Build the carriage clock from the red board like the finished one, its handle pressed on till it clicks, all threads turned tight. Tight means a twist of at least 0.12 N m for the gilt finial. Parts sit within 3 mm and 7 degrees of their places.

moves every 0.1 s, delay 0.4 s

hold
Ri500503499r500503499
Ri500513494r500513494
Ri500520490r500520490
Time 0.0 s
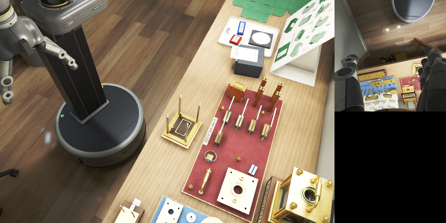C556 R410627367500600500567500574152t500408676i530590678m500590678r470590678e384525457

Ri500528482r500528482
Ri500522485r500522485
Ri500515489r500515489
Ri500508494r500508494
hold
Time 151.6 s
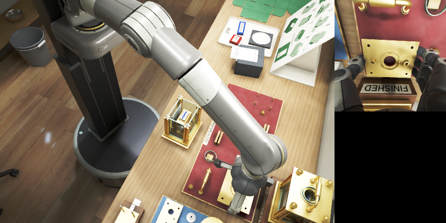C556 R553708316501600502542498591117t500428676i530568678m500568678r470568678e486596374

R499492500
R500495500
hold
hold
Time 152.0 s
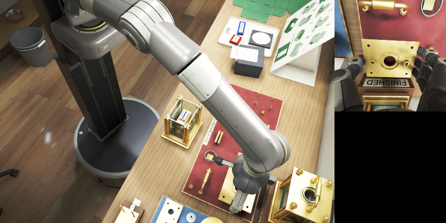C556 R553703316501600502542498591117t500428676i530568678m500568678r470568678e485593375

hold
R497488504
R493477510
R485468520499501500500
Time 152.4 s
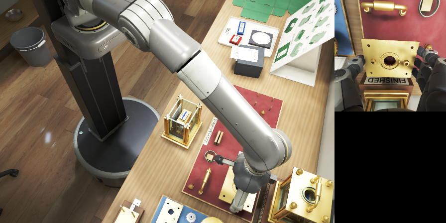C556 R553702316501600502542498591117t500428676i530568678m500568678r470568678e485592375

R478467530
R475469536500501500500
R473472538501502501500
R472474539
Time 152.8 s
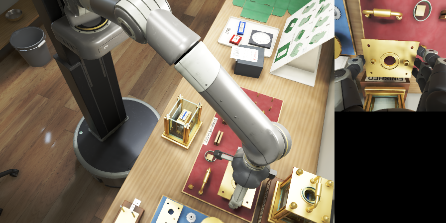C556 R550694321501600501543498590117t500428676i530568678m500568678r470568678e481581377

R472475540501501501500
R471476540501502501500
R471476540
R472477540501501500500
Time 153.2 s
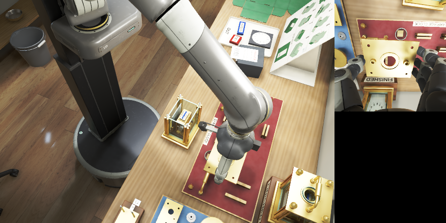C556 R540684335501600501545499590117t500428676i530568678m500568678r470568678e474564384

R471479540501502500500
R470483541501502501500
R471487541
R475497535501501501500
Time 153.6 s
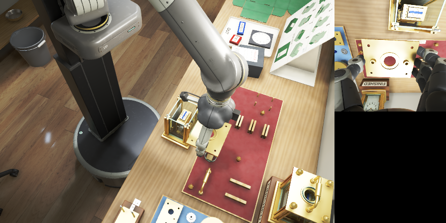C556 R527674353501600501546499589117t500428676i530568678m500568678r470568678e464546395

R481506527
R489514516
R496515507
R499509502
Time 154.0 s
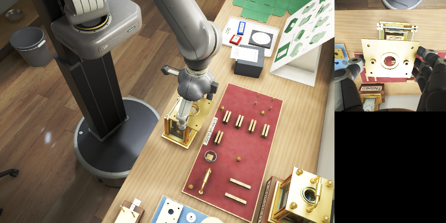C556 R513668372501600501549499587117t500428676i530568678m500568678r470568678e452532412

hold
R499498501
hold
hold
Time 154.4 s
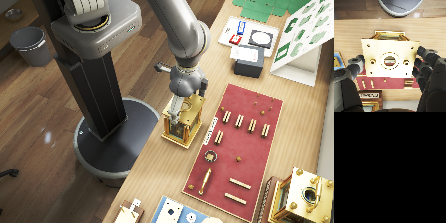C556 R510674376501600501549498587117t500428676i530568678m500568678r470568678e453532412

R499500499
R499502500
R499503500
R500503500
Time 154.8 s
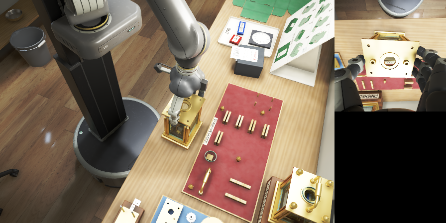C556 R510675377501600502549498587117t500428676i530568678m500568678r470568678e453532411

R500503500
R500503500
hold
hold
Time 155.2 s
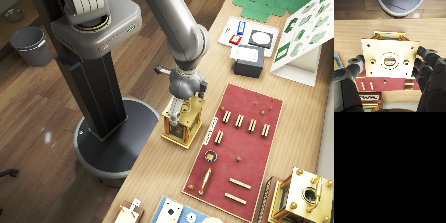C556 R510677377500600502549498587117t500428676i530568678m500568678r470568678e454533410

hold
hold
R500501500
R500504500
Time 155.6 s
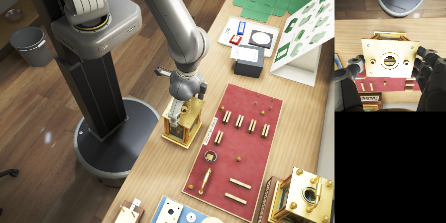C556 R510678377500600502549498587117t500428676i530568678m500568678r470568678e455534409

R499504500
R499502500
R500501500
R500501500
R500500500
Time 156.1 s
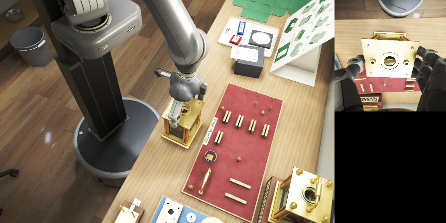C556 R510680376500600502549498587117t500428676i530568678m500568678r470568678e456535408

R500500501
hold
hold
R500501500t500525501i500487501m500486501r500487501
Rt500499500i500500501m500500501r500500501
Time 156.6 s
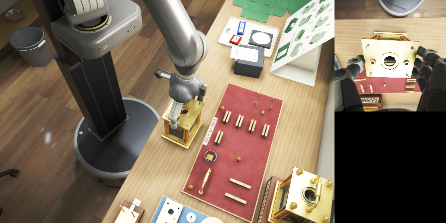C556 R510681376501600502549498587117t500428676i530568678m500568678r470568678e456535408

R500500500t500499500i500501500m500501500r500502500
R499498500t500498500i500503500m500503500r500503500
R499491500t500497500i500503500m500503500r500503500
R500483500t500492500i500508500m500508500r500508500
R500481500r500506500
R500485500t500496500i500504500m500504500
R500492500t500501500
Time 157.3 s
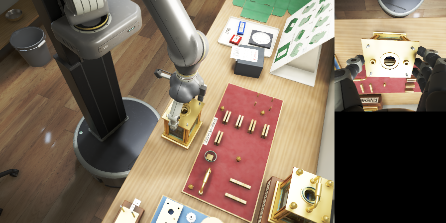C556 R510680377500600502549498587123t500425676i530571678m500571678r470571678e455534409

R500497500t500502500
hold
R500500500
hold
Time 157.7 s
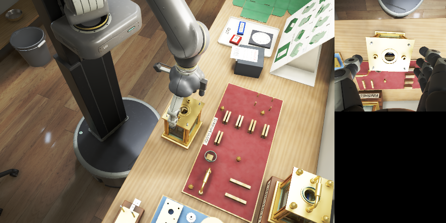C556 R510673377501600501549498587136t500418676i530578679m500578678r470577678e452532412

Rt500498500i500508498m500502500r500508498
Rt500494501i500521494m500506500r500518495
Rt500490500i500536486m500510500r500535487
Rt500489500i500536483m500510500r500535485
Ri500527484m500507500r500526486
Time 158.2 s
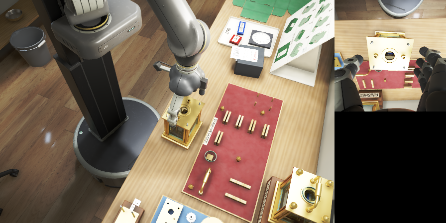C556 R510673377501600502549498587134t500420676i530578679m500578678r470577678e452532412

hold
Ri500506495r500508493
hold
Rt500505500m500495500r500504497
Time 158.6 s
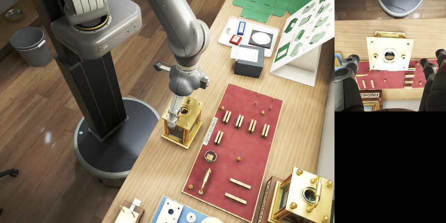C556 R510673377500600502549498587152t500409676i530615664m500589678r470614665e452532412

R502497501t500513500m500488500
R505495503
R509495505500501500500t500510499m500490499
R512496506t500508499m500490499
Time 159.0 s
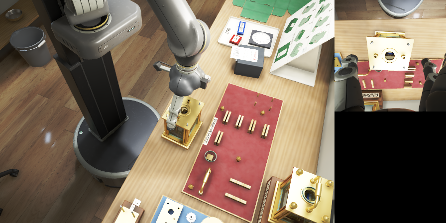C556 R510673377500600502549498587152t500408676i530624657m500590678r470624657e452532412

R515497508t500507500m500489500
R518498510500501500500t500506500m500488500
R521499511500502500500t500507500m500488500
R522499512500502500500t500507500m500488500
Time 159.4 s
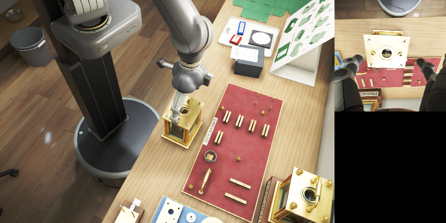C556 R513671378500600502550498587130t500422676i530624657m500575678r470625657e453532413

R522500512500502500500t500508500m500488500
R522501512500502500500t500508499m500488500
R522501512500503500500t500509499m500488500
R522501512t500509500m500488500
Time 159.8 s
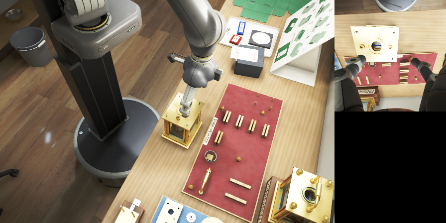C556 R521670383500600502551499586111t500428676i530624657m500562678r470625657e456532414

R522502512500502500500t500509500m500488500
R522505512500503499500t500510500m500488500
R521508511500503499500t500510500m500488500
R520510510499502500500t500509500m500488500
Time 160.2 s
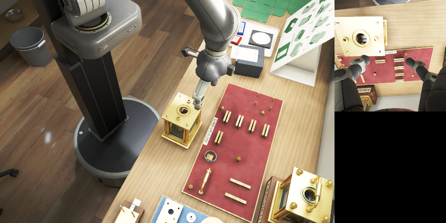C556 R532670389500600501555499584085t500438676i530624657m500547678r470625657e464535414

R518514510499502500500t500512500m500488500
R516516509500502499500t500512500m500495500
R514518508500502499500t500512500m500495500
R512521506500503500500t500512500m500496500
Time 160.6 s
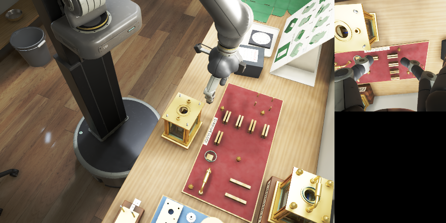C556 R542674394500600501558499581061t500449676i530624657m500533678r470625657e471539413

R509523505500503500500t500512500
R507523504499502499500t500512500m500498500e516512501
R504523503499501499500t500504499m500493498e515511501
R503522502500501500500t500515495i500495504m500476490r500497503e513512498
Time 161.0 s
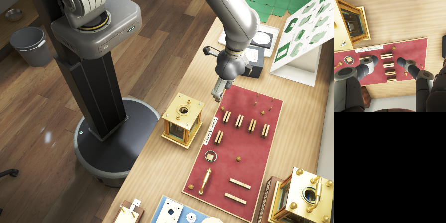C556 R548681397500600501561499579043t500460676i530624657m500526678r470625657e477543413

R502520501500501500500t500502500i500501500m500499500r500499500
R501519500t500512497i500497503m500489496r500498502
R500515500t500499502i500503498m500514505r500502498
R500512500
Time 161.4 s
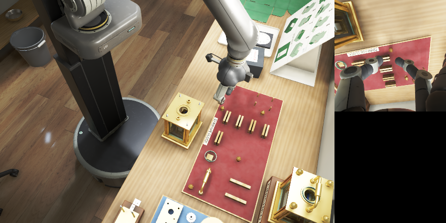C556 R551691399500600500563500577027t500470676i530624657m500520677r470625657e484549412

R500509500
R500507500r500502498
hold
hold
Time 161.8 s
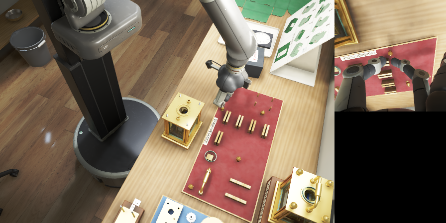C556 R551700399500600500564500577017t500477675i530624658m500518677r470623658e490554410

hold
hold
R500504500500501500500
R500508500
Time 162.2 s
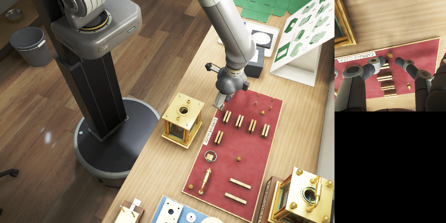C556 R551702399500600500564500577024t500476676i530624658m500523678r470622659e490555410

R500512500
R500515500
R500514500
R500510500
R500506500
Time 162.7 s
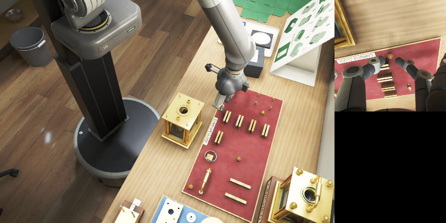C556 R551704399500600500565500576024t500476676i530624658m500523678r470622659e492557410

hold
hold
Rt500504500m500496500r500502498
hold
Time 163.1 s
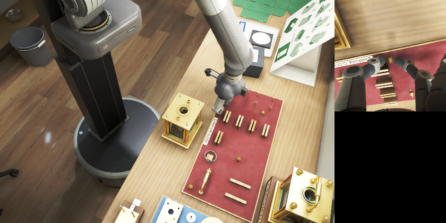C556 R551709399500600500565500576024t500476676i530624658m500523678r470622659e494560409

Rt500504500m500495500
Rt500504500m500495500r500503497
Rt500504500m500495500
Rt500504500m500495500
Rt500501500m500498499
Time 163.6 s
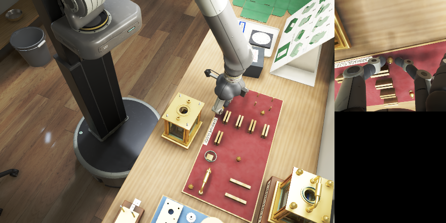C556 R551710399500600500565500576018t500478676i530624658m500520678r470621660e494560409

Rt500503498i500499501m500494497r500502498
Rt500506497i500495504m500490495r500498502
R500501500t500507497i500491507m500489495r500494505
Ri500491507m500490496r500492506
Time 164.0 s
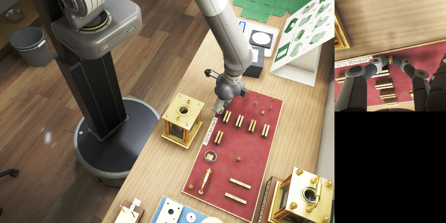C556 R551709399500600500565500576013t500480676i530624658m500516679r470621660e494560409

R500499500i500492506r500492506
R500498500i500492505r500493505
R500496500i500492505r500494504
R500494500t500507498i500492505r500495503
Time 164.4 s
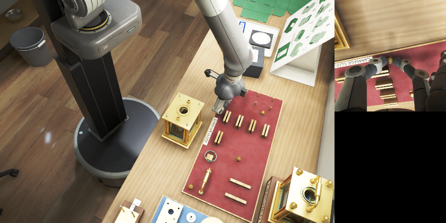C556 R551710399500600500565500576011t500481675i530616664m500515677r470616665e495560409

R500493500i500492505
R499492500i500492505r500496502
R499491500i500494503r500496502
R500491500r500495503
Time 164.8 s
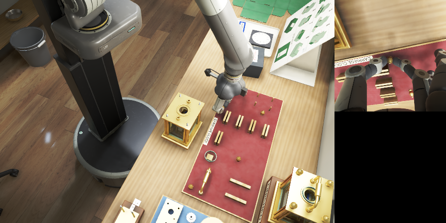C556 R551709399500600500565500576011t500481675i530608670m500515677r470609670e494560409

R500492500i500498501r500495502
R500494500i500497501r500496502
hold
R500499499r500496502
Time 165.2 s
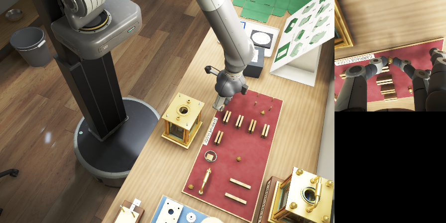C556 R551704399500600500565500576011t500481676i530599675m500515677r470603673e492557410

hold
hold
R499489500500498500500
R498478500500494500500
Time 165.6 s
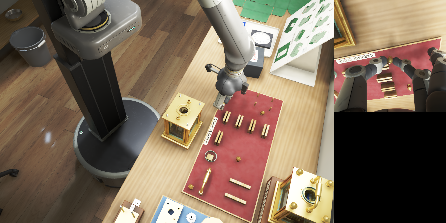C556 R551703399500600500565500576011t500481676i530596676m500515677r470599675e491556410

R494470499500487500500
R489466498500479500500
R482466497500472500500
R476468496500467500500
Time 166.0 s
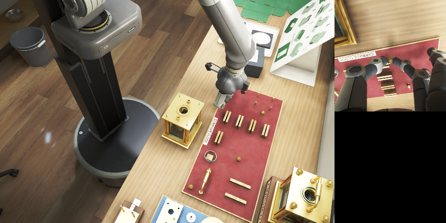C556 R551700399500600500563500578011t500481676i530595676m500515677r470596676e490555410

R471472495500465500500
R467477494500465501500
R464483494500465501500
R463486494501465501500
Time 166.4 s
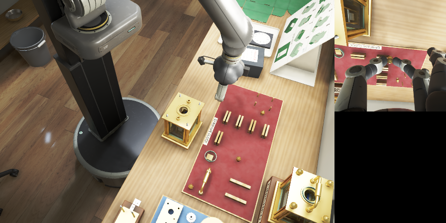C556 R543683397501600500525500597011t500481676i530595676m500515677r470596676e475543410

R462488493501466501500
R462489493500467500500
R464492494500474500500
R467495495500483501500
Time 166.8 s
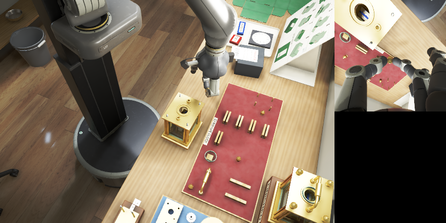C556 R528675395500600500471500596011t500481676i530595676m500515677r470596676e459535410

R476500496500491501500
R485505497501496501500
R493504499
hold
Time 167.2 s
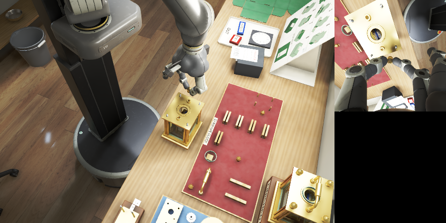C556 R512671392501600500436501577011t500481676i530595676m500515677r470596676e447530414

hold
R501502500
R501504500499500500500t500508497i500499500m500491497r500499500
R500504500
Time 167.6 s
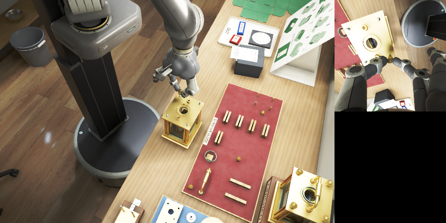C556 R507672391500600501433500574011t500481676i530595676m500515677r470596676e445530413

R499503500
R500503500
R500503500
hold
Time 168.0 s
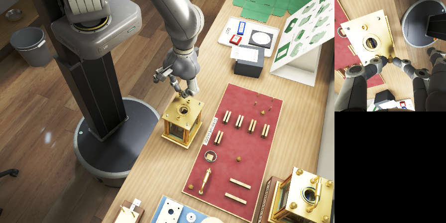C556 R508673392500600500433500574011t500481675i530595676m500515677r470595676e446530413

hold
hold
R501502500t500512495i500503499m500483493r500503499
R501503500t500517492m500474488
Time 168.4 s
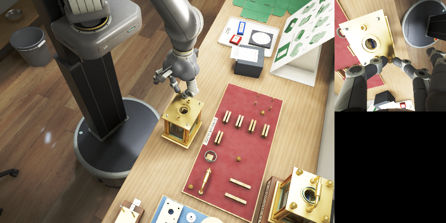C556 R508675392500600500433500574011t500481675i530594676m500516678r470595676e446531412

R500503500t500518492i500501500r500501499
R500503500r500499500
R500501499i500498501m500474488r500498501
R499500499500504500500
R499500500500522500500
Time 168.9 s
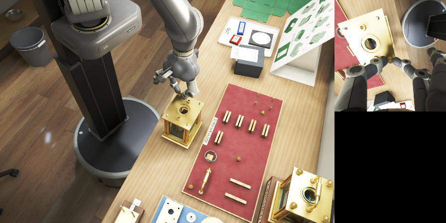C556 R508676392500600500433500574010t500482675i530596675m500515677r470597676e447531412

R500500500500541500500
R500500500500549500500
R499500500500551500500
R499500500500551500500
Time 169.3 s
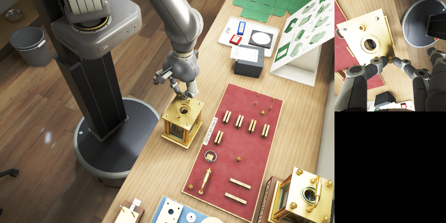C556 R508676392500600500439500579009t500483675i530595676m500515677r470596676e448531412

R500500500500551500500
R500500500500551500500
R499500500500551500500
R500500501500550500500
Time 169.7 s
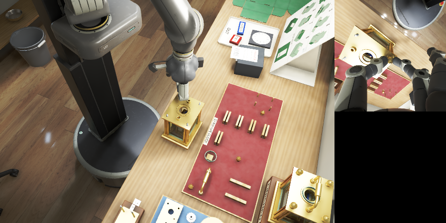C556 R508676391500600500509500600009t500483675i530595676m500515677r470595676e451530417

R500500501500550500500
R500500501500551500500
R500500501500551500500
R500500501500550500500
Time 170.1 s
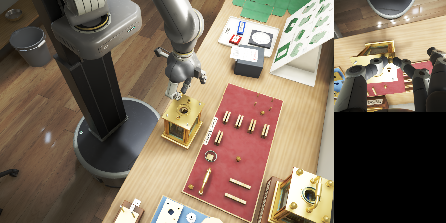C556 R508676391500600500571500571009t500483675i530595676m500515677r470595676e453529419

R500500501500550500500
R500500501500551500500
R500500501500548500500t500513495m500480491
R501500501500531499500t500504499m500493498
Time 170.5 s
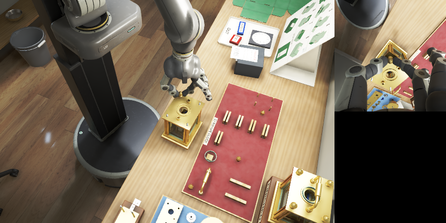C556 R507676391500600500600500500009t500483675i530595676m500515677r470595676e455529423

R501500501500514499500t500499500m500501500
R500500501500503500500t500498500m500502500
R501500500500493500500t500497500m500503500
R501500500500475500500
